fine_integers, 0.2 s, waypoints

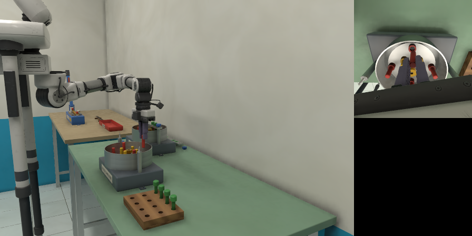R 610 -184 993, -1 -1 -100, 38 -92 1, 13. Base. Camera 313 -1386 1290, 35 92 -17, 94 -35 1
60976,-18437,99317,30728,6143,-142,1254,0,0,0

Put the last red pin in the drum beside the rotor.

61037,-18279,97731,30734,6138,-109,0,-4,-2,0
